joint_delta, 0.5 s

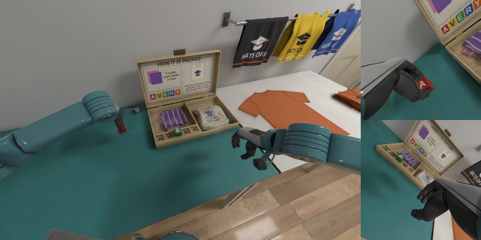R joints 81 56 -87 131 44 -65 58, 447 -154 898, 0 0 -100, 91 42 0, 31, tips 15 24 124, 21 70 125, 4 70 126. L joints 49 55 -46 122 29 -101 84, 487 324 892, 0 0 -100, -78 -62 0, 27, tips 14 -26 124, 21 -67 125, 4 -68 125. Torso joints 273. Base. Head 10 47. Camera 161 13 1328, 68 12 -73, 17 -99 0

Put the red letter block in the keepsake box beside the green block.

R501501501501501500500500t500500500i500500500m500499500 L552375426486450442503485t501485496i499510496m500505498 B500500500
